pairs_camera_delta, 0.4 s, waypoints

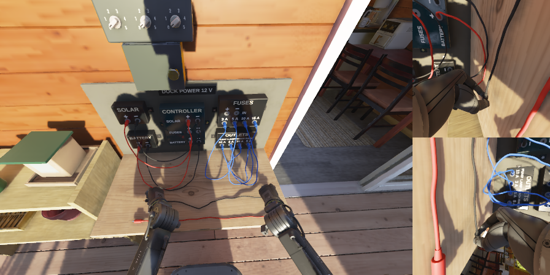R 276 244 645, 62 27 74, -46 -64 62, 0, tips 13 31 104, 13 51 106, 6 37 54, -8 34 49, -18 33 44. L -231 261 626, -68 47 56, -7 72 -69, 1, tips 12 -30 104, 13 -49 106, 6 -37 55, -8 -34 49, -18 -34 44. Base. Camera 654, 0 -70 -71

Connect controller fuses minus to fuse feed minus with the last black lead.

R: position x=-7 y=-65 z=-46 rotation rx=-0.1 ry=-9.6 rz=-9.7 grip=-1 thumb thumb_x=+1 thumb_y=+11 thumb_z=-3 index index_x=+2 index_y=-11 index_z=-3 middle middle_x=+0 middle_y=+1 middle_z=-1 ring ring_x=+0 ring_y=+1 ring_z=-1 little little_x=+0 little_y=+1 little_z=-1 | L: position x=+1 y=-67 z=-42 rotation rx=+8.4 ry=+15.8 rz=+4.2 grip=-1 thumb thumb_x=+1 thumb_y=-11 thumb_z=-4 index index_x=+2 index_y=+14 index_z=-5 middle middle_x=+0 middle_y=-1 middle_z=-3 ring ring_x=+0 ring_y=-1 ring_z=-1 little little_x=+0 little_y=-1 little_z=-1 | base forward=+0 left=+0 turn_left=+0.0
